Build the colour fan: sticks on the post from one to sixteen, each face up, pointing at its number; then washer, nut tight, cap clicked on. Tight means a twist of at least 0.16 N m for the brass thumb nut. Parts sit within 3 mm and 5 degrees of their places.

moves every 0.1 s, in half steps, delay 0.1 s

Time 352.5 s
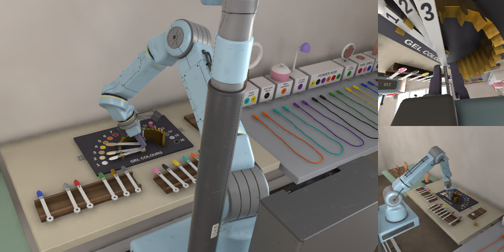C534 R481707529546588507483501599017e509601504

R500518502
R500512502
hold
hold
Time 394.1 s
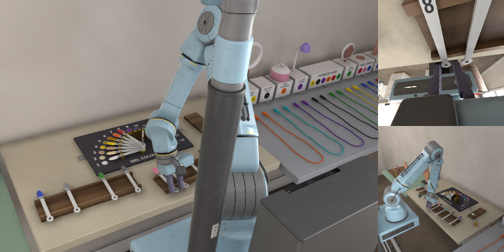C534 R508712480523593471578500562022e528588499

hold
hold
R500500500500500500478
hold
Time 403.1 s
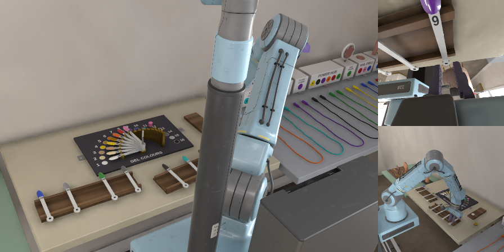C534 R557708522522593470580500560022e569592499

R512510484
R511512486500502500500
R506512491
R501512496
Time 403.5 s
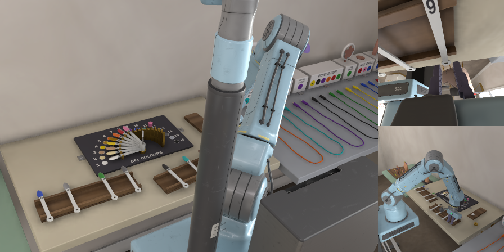C534 R559710519522593470581500559022e570592499

hold
hold
R500500500500500500478
hold
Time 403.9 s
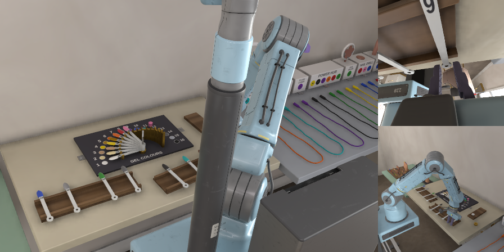C534 R559712518522593470581500559022e570593500

hold
hold
hold
hold
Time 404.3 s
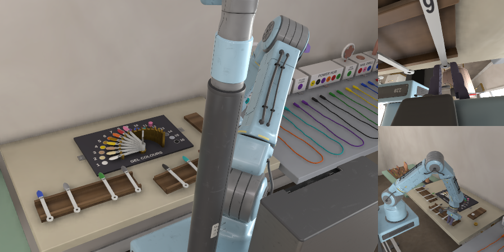C534 R559712518522593470581500559017e570593500

R500490500
R498478500
R489462502
R475446503
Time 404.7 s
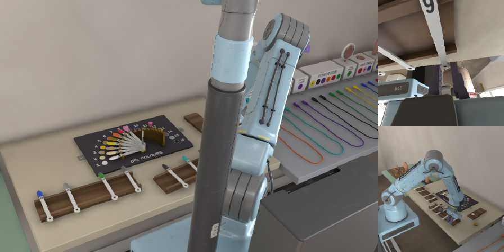C534 R559709518522593470581500559017e570591499

R450432505500502500500
R426428508500504500500e467466474
R410436511500506500500
R399448512500508500500
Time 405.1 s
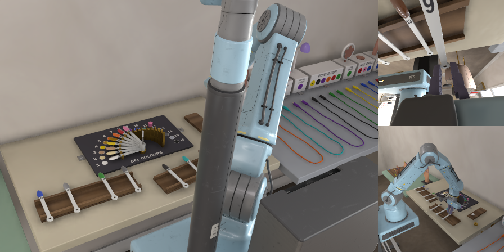C534 R547694520522593470582499557017e564583493

R386468514498506500500
R384486515498506502500
R382498515500506502500
R382500513500506500500e444528533
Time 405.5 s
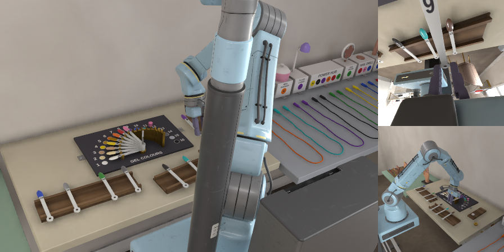C534 R522688523520593468585500553017e552583495

R380500514500506500500
R384500515500506500500
R389500512500506500500
R399502510500506502500
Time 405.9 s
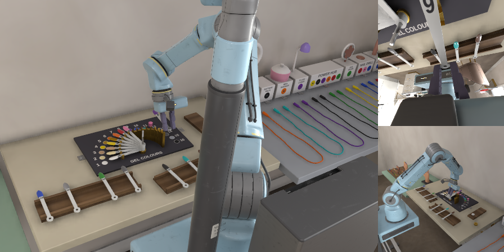C534 R496688526519592467587499549017e538589501

R420502509500504502500
R439504509
R462508506
R483512502
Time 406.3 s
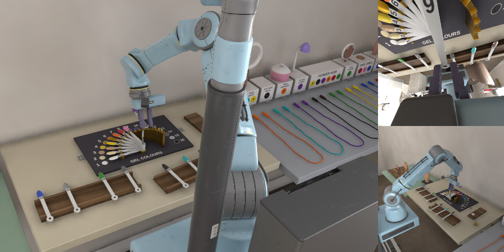C534 R480689528518592466588500547017e526595505

R496512501
R498514500500502500500
R500512500e504510509
R500508500
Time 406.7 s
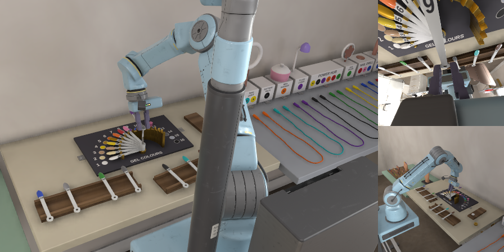C534 R478692528518592466589500546017e524598506

hold
hold
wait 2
R500504502
R500508502
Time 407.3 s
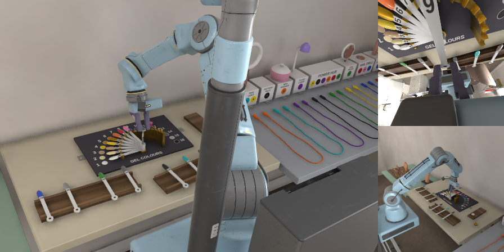C534 R478692528518592466589500546017e525599507

R500512500
R500516498
R500522500
R500522500
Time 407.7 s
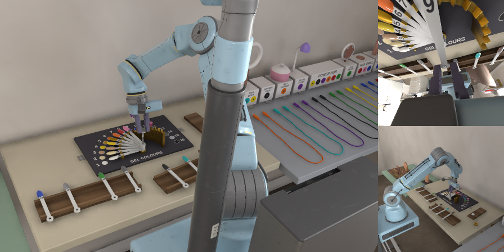C534 R478695528518592466589500546017e524600508

R500518500
R500512500
R500510502
hold
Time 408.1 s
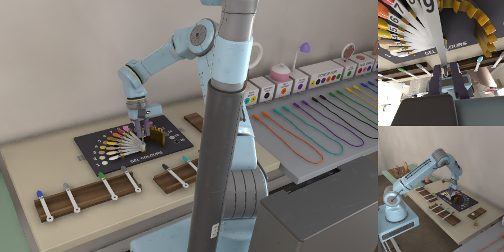C534 R478699528518592466589500546017e524602509

hold
R498502498
hold
R498502498
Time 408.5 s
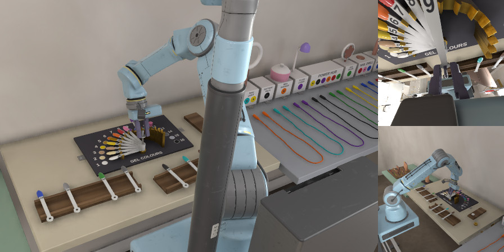C534 R478699528518592466589500547017e524602510

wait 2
R500506498
R500512498
R498518500
R498520500
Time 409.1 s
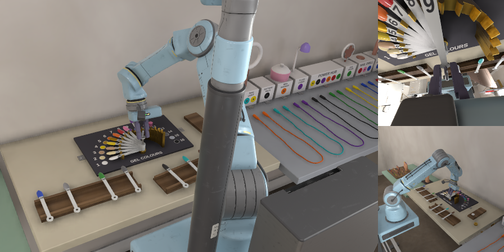C534 R478701528518593466588500547017e523603510

R500522500
R500520498
R500516498
R500510500
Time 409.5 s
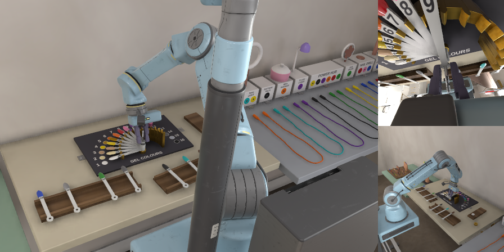C534 R478705528518592466588500547017e522606511

hold
R500502500
hold
hold
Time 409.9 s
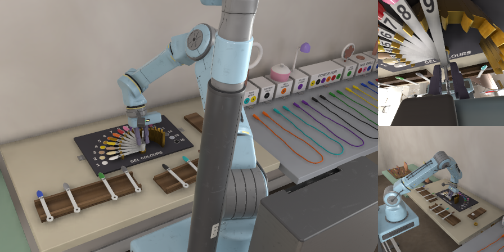C534 R478706528518592466589500547017e522606512

R498500500500500500510
R498500500500500500505
hold
hold
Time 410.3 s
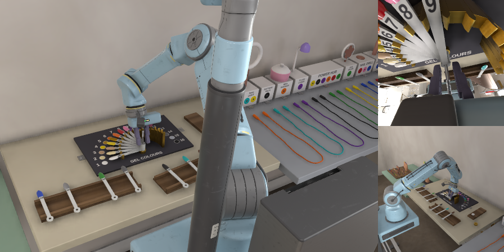C534 R478706528518592467588500547022e522606512

hold
R500496500
R498488498
R498478498
R500458500
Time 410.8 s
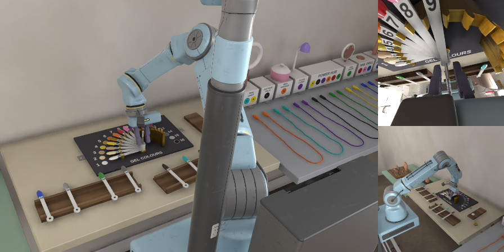C534 R478705528518592466589500547022e522606511

R500430500e515462479
R484424478
R456448439500498500500
R432474409
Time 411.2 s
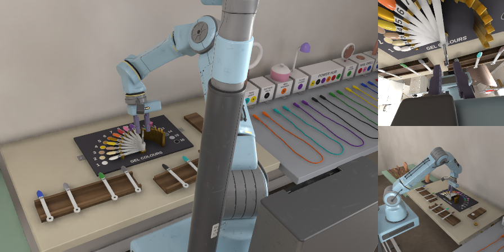C534 R477692526518593467589500546022e524598507

R426492398500498500500
R427500396500498500500e452492475
R423500395e450498477
R424502397500498500500e442500475
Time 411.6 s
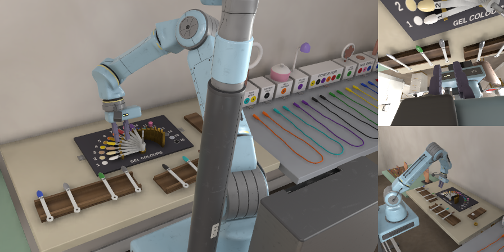C534 R461689505518593467588500548022e514593500

R425508395500496502500e436504474
R425518395e432514475
R424526397500498500500e426524473
R426534400500498500500
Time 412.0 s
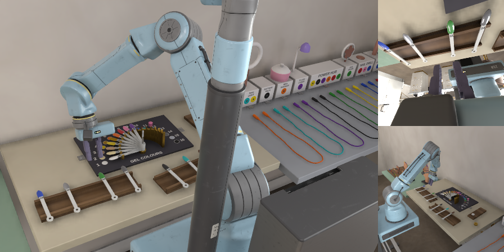C534 R445691482519593468587500550022e500594494

R426538400
R432540407500498502500
R441536417
R454536430500498500500
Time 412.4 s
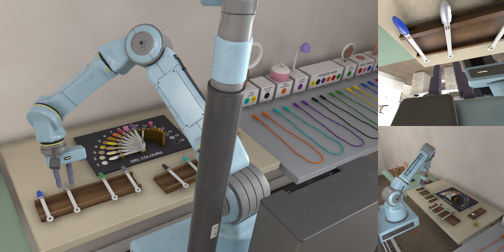C534 R429699461519593468586500551022e483601487

R471536446
R485532464e475526494
R496524481e487518501
R502516492
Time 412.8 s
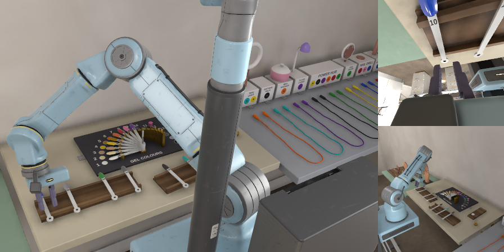C534 R422706448520593468586499552022e473608482

hold
hold
hold
hold
R504502493
